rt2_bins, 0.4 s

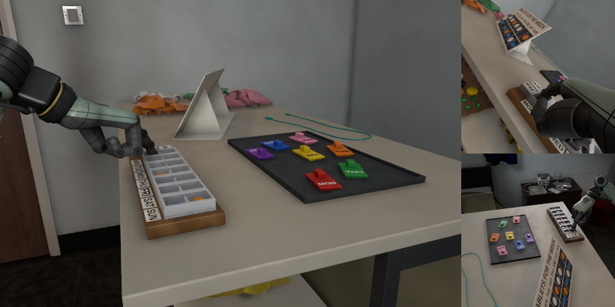R 374 -112 23, 18 12 -98, 83 52 22, 0, tips 41 93 113, 37 133 144, 7 48 77, -13 45 71. Base. Camera 448 -745 230, 20 94 -29, 98 -22 -3

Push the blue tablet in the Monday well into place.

0 129 127 143 128 128 128 255 128 128 128 127 127 128 128 128 128 128 128 128 128 128 128
